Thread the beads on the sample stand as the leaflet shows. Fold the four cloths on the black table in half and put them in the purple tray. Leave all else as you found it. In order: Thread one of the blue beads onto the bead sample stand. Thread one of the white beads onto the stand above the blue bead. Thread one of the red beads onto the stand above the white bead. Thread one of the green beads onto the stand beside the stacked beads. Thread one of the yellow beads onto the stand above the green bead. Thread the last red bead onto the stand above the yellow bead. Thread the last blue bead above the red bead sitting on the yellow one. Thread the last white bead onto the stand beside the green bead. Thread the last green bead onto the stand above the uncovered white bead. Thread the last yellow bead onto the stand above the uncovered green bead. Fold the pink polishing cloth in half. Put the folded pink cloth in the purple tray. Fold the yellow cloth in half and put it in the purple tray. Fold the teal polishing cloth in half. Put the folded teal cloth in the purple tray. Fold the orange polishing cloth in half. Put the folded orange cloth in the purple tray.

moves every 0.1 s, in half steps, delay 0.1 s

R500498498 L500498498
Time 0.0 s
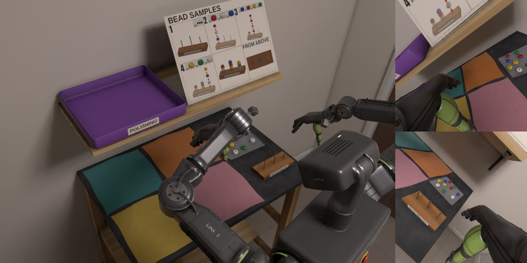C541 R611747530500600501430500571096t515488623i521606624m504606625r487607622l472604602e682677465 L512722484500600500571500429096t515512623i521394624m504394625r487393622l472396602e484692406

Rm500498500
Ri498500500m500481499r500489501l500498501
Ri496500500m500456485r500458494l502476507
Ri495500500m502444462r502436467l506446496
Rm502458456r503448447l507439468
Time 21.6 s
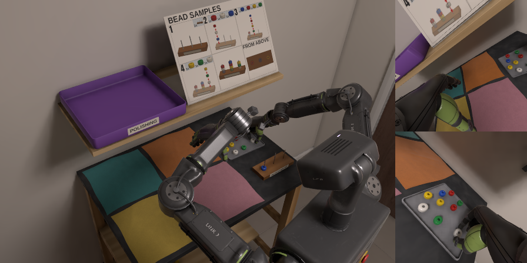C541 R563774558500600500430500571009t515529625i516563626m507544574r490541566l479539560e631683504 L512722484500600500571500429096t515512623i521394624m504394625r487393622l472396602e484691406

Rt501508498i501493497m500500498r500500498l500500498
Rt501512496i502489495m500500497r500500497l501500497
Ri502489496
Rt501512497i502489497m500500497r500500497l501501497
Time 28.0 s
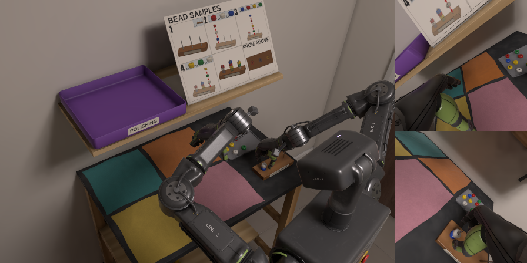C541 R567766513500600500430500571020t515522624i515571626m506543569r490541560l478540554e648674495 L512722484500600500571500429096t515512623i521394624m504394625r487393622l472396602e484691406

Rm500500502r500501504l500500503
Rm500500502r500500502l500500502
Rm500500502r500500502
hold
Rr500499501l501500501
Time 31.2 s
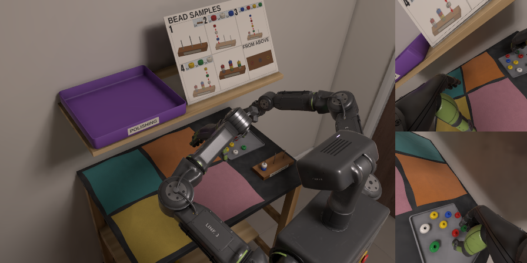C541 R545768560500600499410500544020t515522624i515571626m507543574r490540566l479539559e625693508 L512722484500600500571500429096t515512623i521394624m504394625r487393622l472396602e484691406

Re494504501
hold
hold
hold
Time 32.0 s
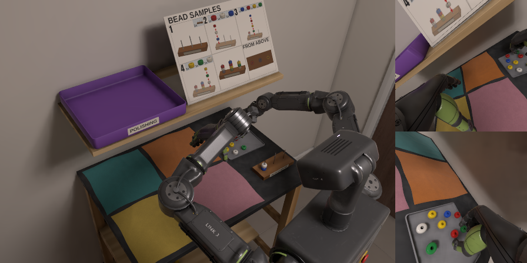C541 R544770561500600500410500543020t515522624i515571626m507543574r490540566l479539559e622694508 L512722484500600500571500429096t515512623i521394624m504394625r487393622l472396602e484691406

R502514498e488500500
R499514496e488502500
R499510496e488500500
R501508496e490500500
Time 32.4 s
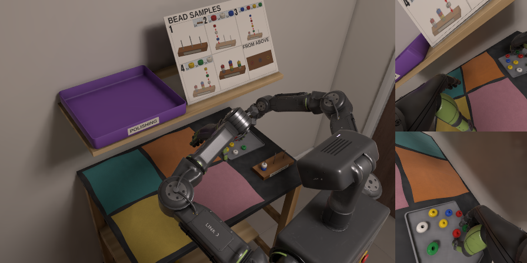C541 R544773561500600500410500543020t515522624i515571626m507543574r490540566l479539559e620693508 L512722484500600500571500429096t515512623i521394624m504394625r487393622l472396602e484691406

R500502498e494502499
R500500498e494504501
Re496502501
R501498496
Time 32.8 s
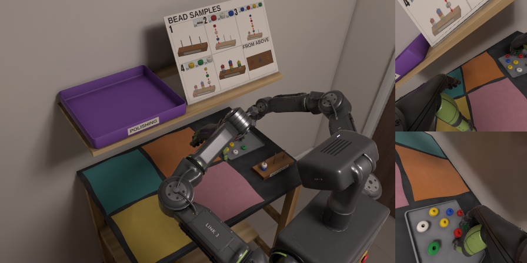C541 R544774561500600500410500543020t515522624i515571626m507543574r490540566l479539559e619693508 L512722484500600500571500429096t515512623i521394624m504394625r487393622l472396602e484691406

hold
Rt500505500i500494500
hold
Rt500505500i500494500
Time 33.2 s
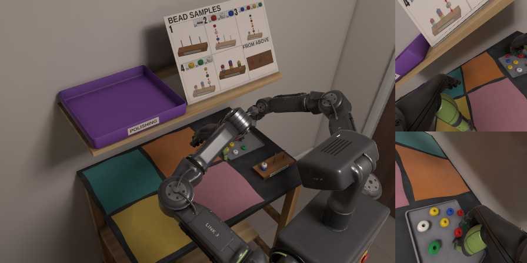C541 R544774561500600500410500543016t515525624i515569626m507543574r490540566l479539559e619693508 L512722484500600500571500429096t515512623i521394624m504394625r487393622l472396602e484691406

Rt500505500i500494500
Rt500504500i500494500
Rt500504500i500493500
Rt500503499i500496499
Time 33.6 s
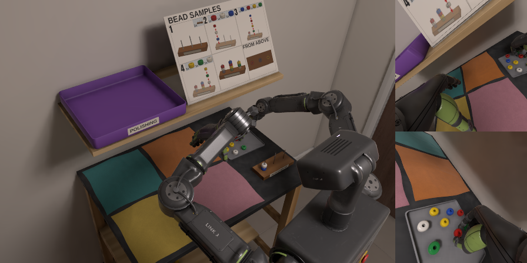C541 R544774561500600500410500543009t515529625i515563626m507543574r490540566l479539559e619693508 L512722484500600500571500429096t515512623i521394624m504394625r487393622l472396602e484691406

Rt500507498i501492497m500500499r500500498l500500499
R500498498t501512496i502489495m500500497r500500497l500500497
Ri502489496
Rt501513497i502488497m500500497r500500497
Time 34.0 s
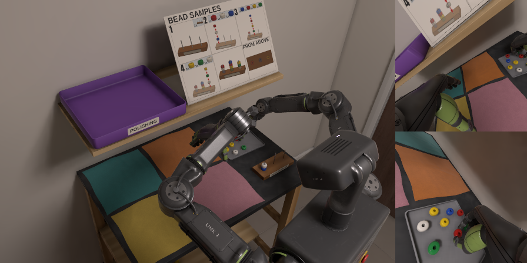C541 R544774561500600500410500543007t515530624i515561625m507543572r490540564l479539557e619693508 L512722484500600500571500429096t515512623i521394624m504394625r487393622l472396602e484691406

Rm500500497r500500497l501501498
Rm500500497l501501498
Ri502488496m500500497r500500497l501501498
Rm500500497l500500498
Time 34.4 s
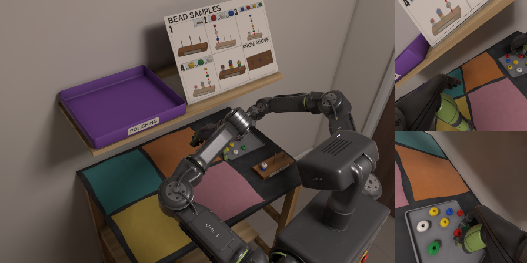C541 R544774561500600500410500543007t515530624i516561626m507543568r490540561l479540555e619693508 L512722484500600500571500429096t515512623i521394624m504394625r487393622l472396602e484691406

Rm500500497r500501497l500500498
hold
Rm500500497r500501498l500501498
R501486496
R501476496m500501498r499501498
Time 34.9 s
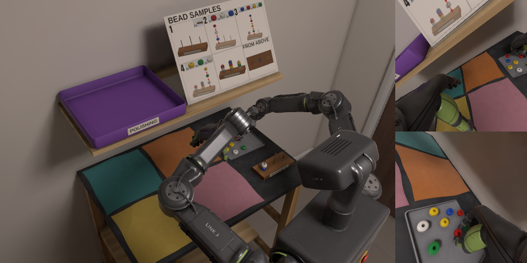C541 R544774561500600500410500543007t515530625i516561626m507543565r491541558l479541552e618693508 L512722484500600500571500429096t515512623i521394624m504394625r487393622l472396602e484691406

R501468496
R505464493
R509462484500504500500
R511464473500508500500
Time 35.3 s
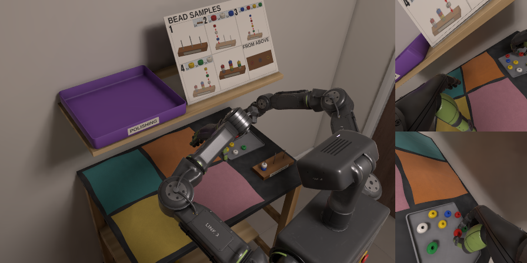C541 R545769560500600500410500543008t515530625i516561626m507544563r490542556l478541551e620689507 L512722484500600500571500429096t515512623i521394624m504394625r487393622l472396602e484691406

R515468462500512500500e519456482
R518470456500514500500
R522472449500518500500e513440471
R525472442500520500500e507432464
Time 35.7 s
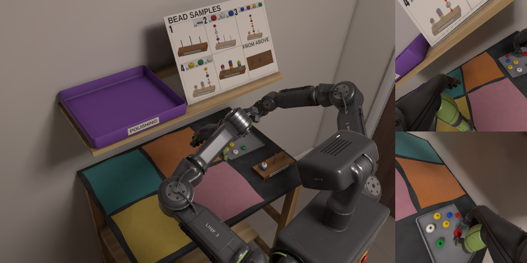C541 R549761552500600500415500552008t515530625i516561626m507544563r490542556l478541551e625675501 L512722484500600500571500429096t515512623i521394624m504394625r487393622l472396602e484691406

R528476437500520498500e497428456
R528480435500518498500e484428450
R527484440498516500500e489442453 L499498496
R524486444498514500500e508464468
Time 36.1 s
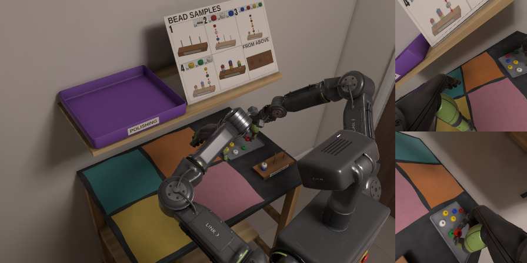C541 R554757541500600501422500562008t515530625i516561626m507544563r490542556l478541551e623662493 L512722484500600500571500429096t515512623i521394624m504394625r487393622l472396602e484691406

R526490446498512498500e529482480
R527492444500512498500e553498491
R527494440500510500500e576520503
R525496440e582534510
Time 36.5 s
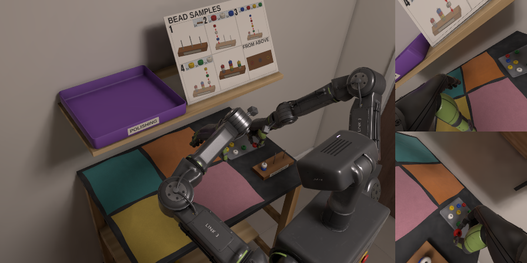C541 R560755529501600500428501570008t515530625i516561626m507544563r490542556l478541551e629657487 L512722484500600500571500429096t515512623i521394624m504394625r487393622l472396602e484691406

R524500444e571538510
R521504451e555534507
R518506458e535522503
R514504467
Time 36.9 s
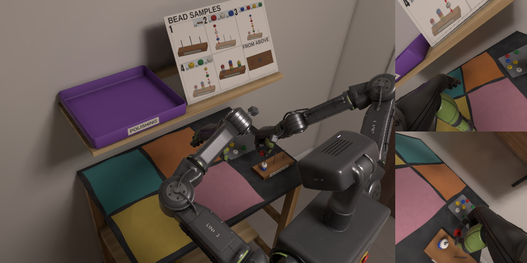C541 R565755517500600500430500571008t515530625i516561626m507544563r490542556l478541551e645665489 L512722484500600500571500429096t515512623i521394624m504394625r487393622l472396602e484692406

R510502478
hold
hold
hold
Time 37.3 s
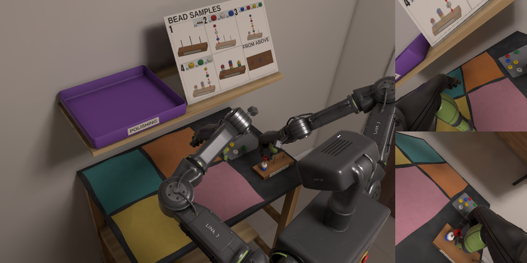C541 R567756512500600500430500571008t515530625i516561626m507544563r490542556l478541551e649666489 L512722484500600500571500429096t515512623i521394624m504394625r487393622l472396602e484692406

hold
R499498496
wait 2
R500502498
R499506496
R501508496
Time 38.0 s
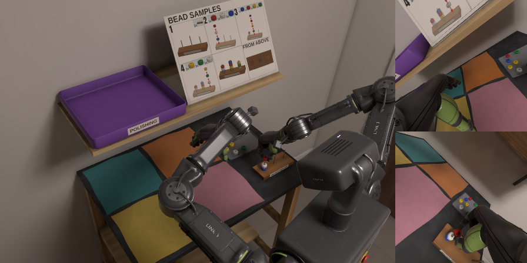C541 R567757512500600500430500571008t515530625i516561626m507544563r490542556l478541551e648666489 L512722484500600500571500429096t515512623i521394624m504394625r487393622l472396602e484692406

R502508498
R500508498
R500508498
R500508498
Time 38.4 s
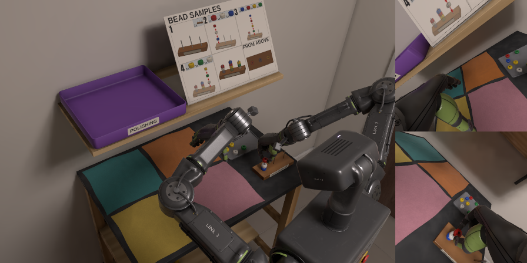C541 R567759512500600500430500571008t515530625i516561626m507544563r490542556l478541551e648668491 L512722484500600500571500429096t515512623i521394624m504394625r487393622l472396602e484692406

R500508498
R501508496
R501508496
hold
